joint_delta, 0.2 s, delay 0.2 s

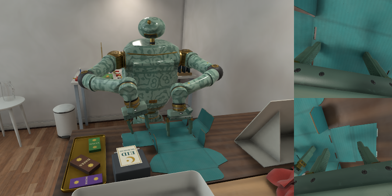R joints 91 37 -77 85 118 -99 76, 591 -169 75, 2 24 -97, 0 -97 -24, 70. L joints 97 15 -98 85 100 -90 99, 572 37 16, 19 0 -98, -1 -100 0, 106. Torso joints 207. Base. Camera 1383 -303 518, -92 19 -34, 21 98 0

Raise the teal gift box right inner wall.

R483557460560449476525500 L485496496490486512492501 T499
